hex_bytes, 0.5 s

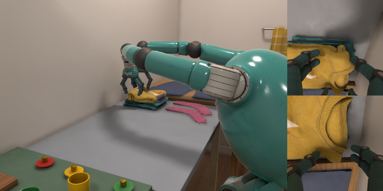R -15 336 1472, -4 100 3, -91 -5 42, 67, tips 0 -43 146, 12 42 147, -12 42 147. L -61 337 1334, 9 99 14, -90 2 44, 67, tips 0 43 145, 12 -41 147, -12 -42 146. Base. Camera 425, 0 26 97, 100 1 0

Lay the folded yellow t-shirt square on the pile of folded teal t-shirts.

7F078366F7B37FD81876E80080080080080080080080080082B7C06687E37FE805764800800800800800800800800800800800800
